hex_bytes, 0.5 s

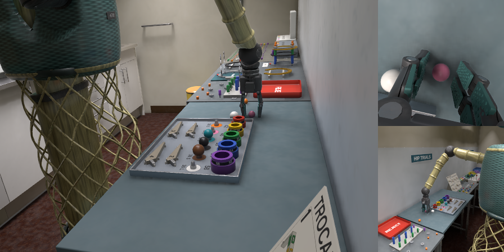R 213 409 1180, 0 100 0, 96 0 -27, 48. Base. Camera 431, -3 35 93, 100 9 0

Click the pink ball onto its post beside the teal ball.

7FE804803800800800F83800800800
